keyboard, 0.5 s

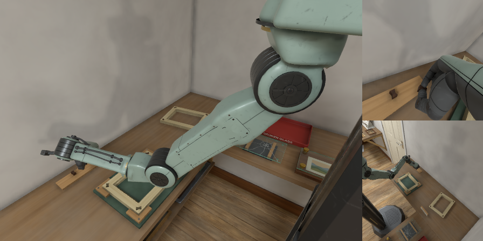R -435 653 650, -18 98 9, 6 -8 100, 0, tips 22 41 128, 25 66 131, 8 54 79, -13 51 70. Base. Camera 720, 0 54 84, 100 -1 0

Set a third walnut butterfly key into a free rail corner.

> d81 r1 s59 i3 q4 j3 ring 0 0 -1
